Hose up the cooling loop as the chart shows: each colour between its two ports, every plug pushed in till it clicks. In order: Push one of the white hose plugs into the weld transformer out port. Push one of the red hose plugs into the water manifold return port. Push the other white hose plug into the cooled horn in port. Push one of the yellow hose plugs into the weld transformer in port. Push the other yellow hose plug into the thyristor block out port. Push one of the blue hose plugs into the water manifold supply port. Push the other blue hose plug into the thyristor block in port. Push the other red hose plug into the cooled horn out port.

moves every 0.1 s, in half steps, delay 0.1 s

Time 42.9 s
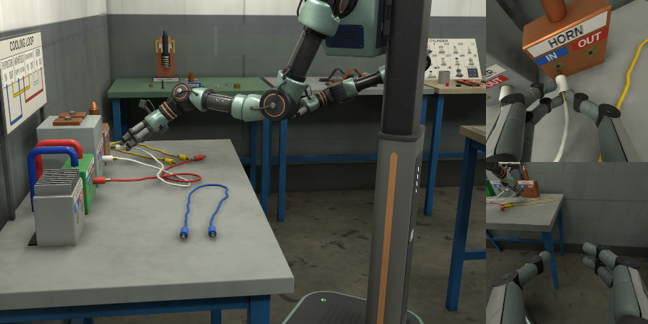C516 R543611783409536481478494597049t500466645i512532647m488532647e664554775 L415614672424564488514534593006t500505643i512477646m488489644e531575645

hold
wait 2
L501500496
hold
hold
L501498498
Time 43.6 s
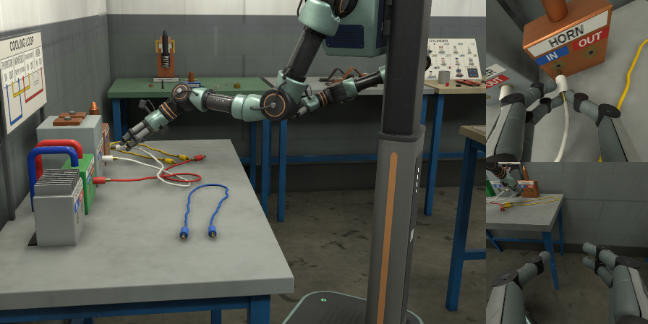C516 R543611784409536481478494597049t500466645i512532647m488532647e664554775 L415614672424564488514534593006t500505643i512477646m488489644e531575645

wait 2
L498498499500496500500
L493500502
L491500501500496500500
L490500498500496500500
L488498497
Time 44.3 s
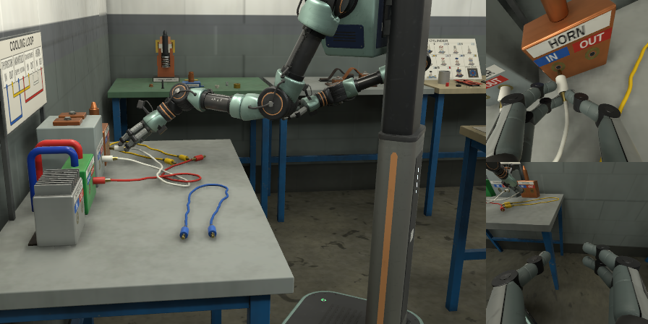C516 R543611784409536481478494597049t500466645i512532647m488532647e664554775 L413614672425564486511534593006t500505643i512477646m488489644e530575646

L488498497
L486496497
L484496496
L483498495
L476496495
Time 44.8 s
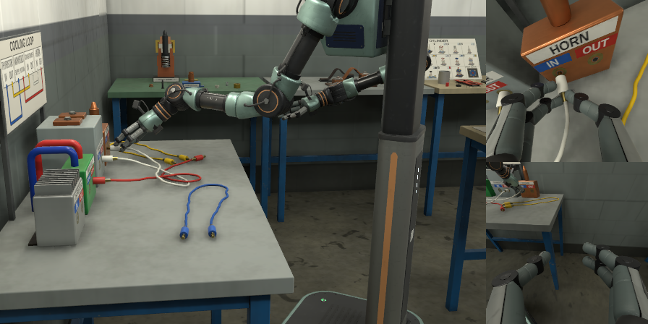C516 R543611784409536481478494597049t500466645i512532647m488532647e664554775 L410615671425564485511534594006t500505643i512477646m488489644e526573647

L471494493
L471492493
L469492492
L466492493
L473496493
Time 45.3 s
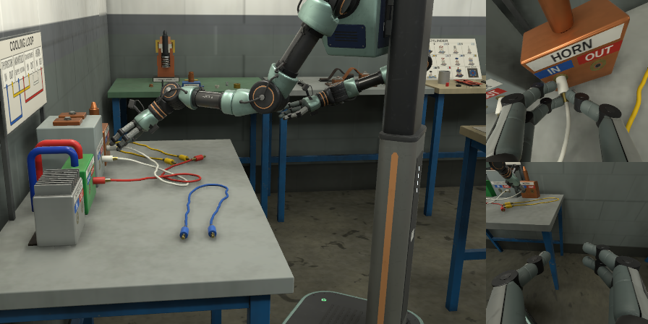C516 R544611784409536481478494597049t500466645i512532647m488532647e664554775 L407614671426565485511533594006t500506643i512477646m488490643e522571647

L474494494
L484496496
L495498496
L501498496
L507500498
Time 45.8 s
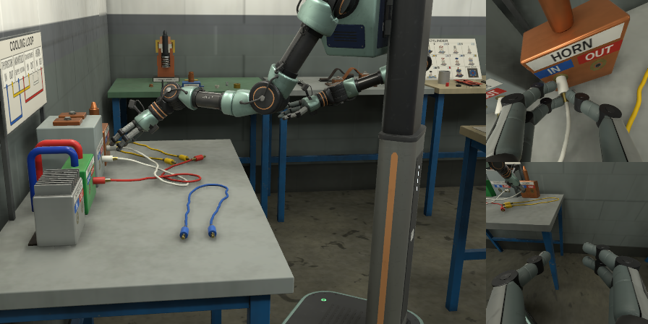C516 R543611784409536481478494597049t500466645i512532647m488532647e664554775 L407614671425565486511533594006t500507643i512477646m488490643e523571647

L507500498
hold
Lm500520489
hold
R503496499 Lt500507501i500504500m500495502
R500486500502496501500 Lt500528502i500495500m500479503
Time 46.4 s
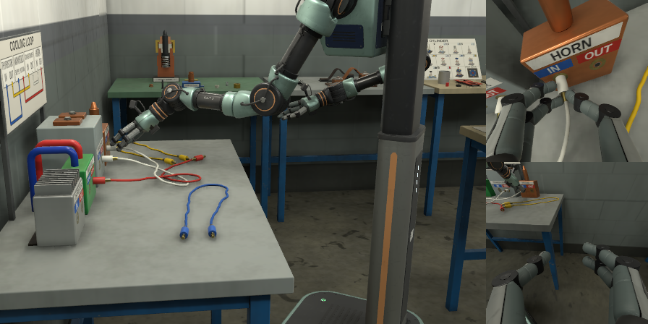C516 R543611784409536481478494597049t500466645i512532647m488532647e664553775 L408614671425564486511534594006t500506643i512477646m488489644e524572647

R493476502503488499500 L503498497t500536501i500490500m500471502
R477472504509470495500 L498498499t500527501m500478501
R462476509516452493500 L498496499t500508500m500492500
R454488512518442492500 L509490499t500497500m500501500
R454494514519440495500 L523476501m500503500
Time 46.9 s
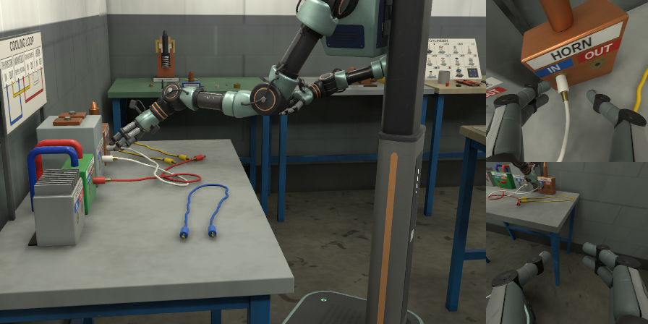C516 R537606784417541462454488588049t500466645i512532647m488532647e659553783 L408614671425564485511534594055t500538645i512468646m488464646e524572647

R455496510519440497500 L546452503500502500500t500497500
R456496508520440499500 L567432505500506500500m500502500
R458498507519442501500 L583430503499518502500
R461496506518448503500 L589436499500528506500
R471496502513462501500 L596440497499538508500
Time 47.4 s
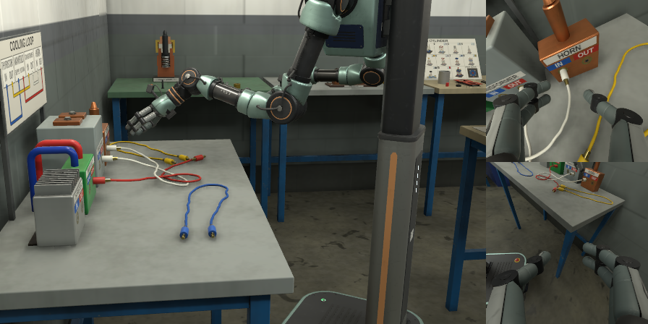C516 R526606787446551433417477550049t500466645i512532647m488532647e629566786 L423601673423564492518534592050t500534645i512467646m488467646e536577644

R483496500508476501500 L603440496499546508500
R494498498504490500500 L605440495499548508500
L601442495501546509500
L574456497502534507500
R501498498500500500500 L543476500501520503500
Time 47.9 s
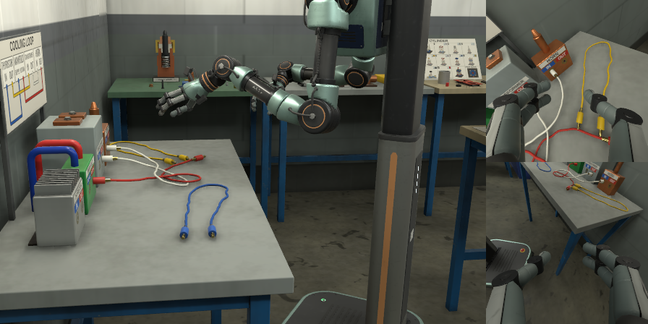C516 R523606787456554428410474536049t500466645i512532647m488532647e615569786 L449585673421558522549537579049t500534645i512467646m488468646e557580623

L517490500500510500500
hold
hold
L503498499
hold
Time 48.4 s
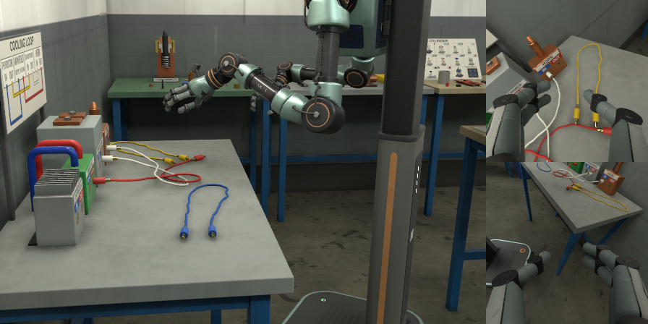C516 R522606787456554428410474536049t500466645i512532647m488532647e615569786 L452584673422557527554537576049t500534645i512467646m488468646e559578615

hold
hold
R503498499
R503496499
hold
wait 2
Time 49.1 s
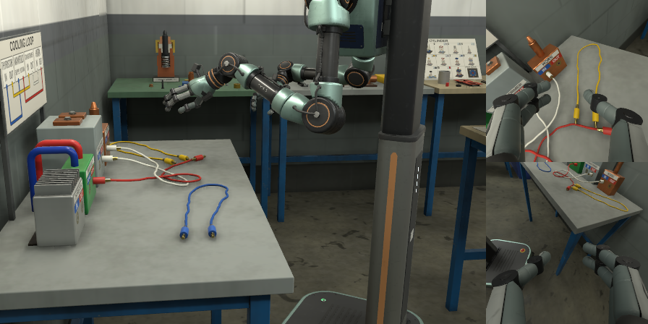C516 R523606787456554428410474536049t500466645i512532647m488532647e615568786 L452584673422557527554537576049t500534645i512467646m488468646e559578615

B500500502
B501499508
B503498518
B505496528
B507495538
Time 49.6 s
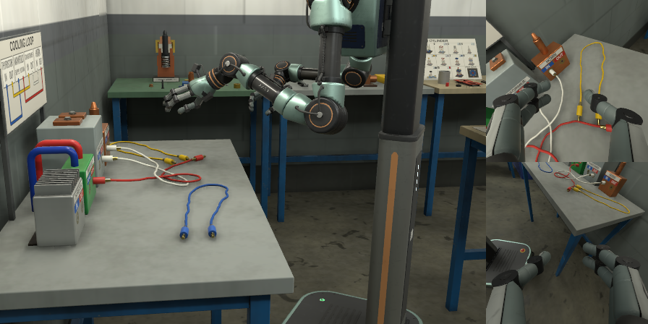C516 R519606785458554427409474533049t500466645i512532647m488532647e613568787 L452583668422557524551537578049t500534645i512467646m488468646e560578615

B508495546
B509494553
B511493560
B512492568
B513492573
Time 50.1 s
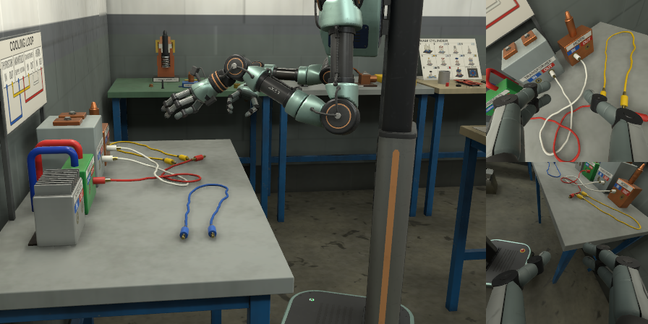C516 R498606773473554420405474515049t500466645i512532647m488532647e591568792 L454584645418557509535537586049t500534645i512467646m488468646e570578613

B513492578
B514491582
B515491584
B515490585
R503498499 B515490586
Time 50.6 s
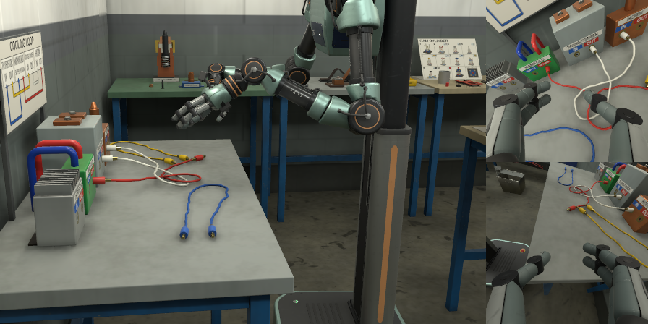C516 R471606746497554416404474487049t500466645i512532647m488532647e556568791 L466584611419557485509537592049t500534645i512467646m488468646e585578613

B514491582
B514491581
B514492578
B513492573
B512493566
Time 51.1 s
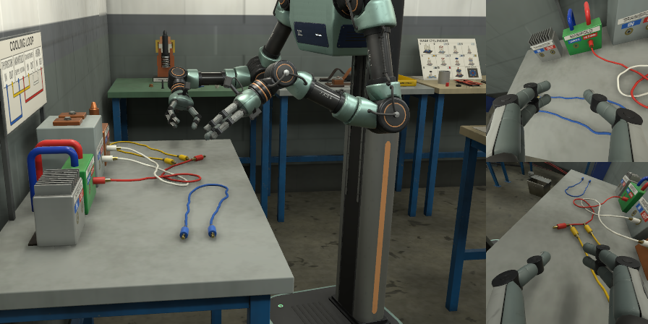C516 R453606712521554419412474460049t500466645i512532647m488532647e521568780 L487584582427557462482537591049t500534645i512467646m488468646e601578619

B510493560
B509494554
B507495544
B506496536
B505497527
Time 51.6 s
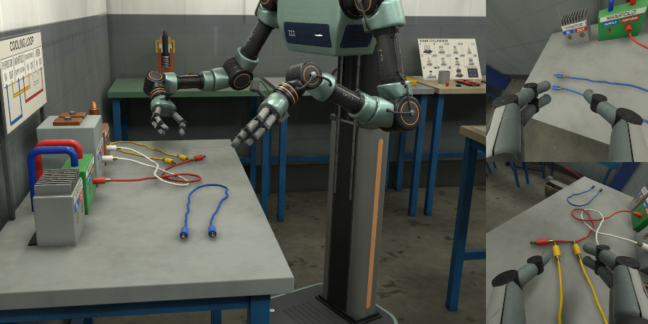C516 R447606687537554424422474443049t500466645i512532647m488532647e499568766 L505584566436557449465537586049t500534645i512467646m488468646e611578625

B503498517
hold
hold
hold
R499498497501494503500 B500500500
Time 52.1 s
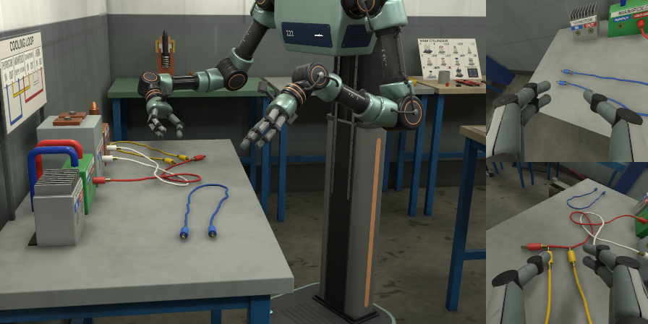C516 R446606682540554426424474440049t500466645i512532647m488532647e494568762 L510584564438557446461537584049t500534645i512467646m488468646e613578627

R493500491500486504500
R485502479500468511500
R478508470500454515500
R478520468500452517500
R484532474499460514500
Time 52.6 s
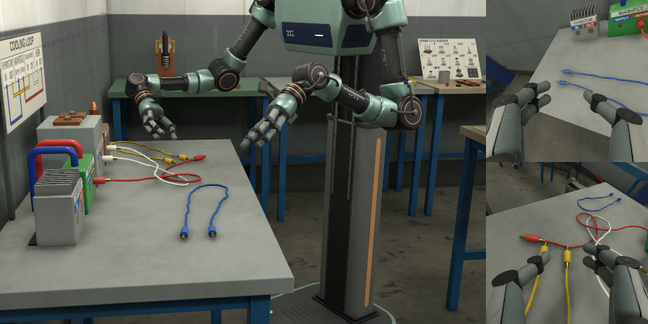C516 R443608678553558437444468424049t500466645i512532647m488532647e486568748 L510584563438557446461537584049t500534645i512467646m488468646e613578627

R493530486499474508500
R500518496500490504500
R504508501
R501500503499500502500
hold
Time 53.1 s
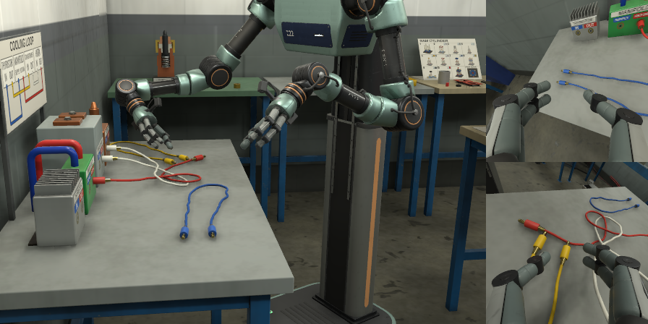C516 R441613675559560446458465416049t500466645i512532647m488532647e480564736 L510584564438557446461537584049t500534645i512467646m488468646e613578627

R500498500
hold
hold
R505512498t500508500i500492500m500492500
R509526493t500512500i500488500m500488500
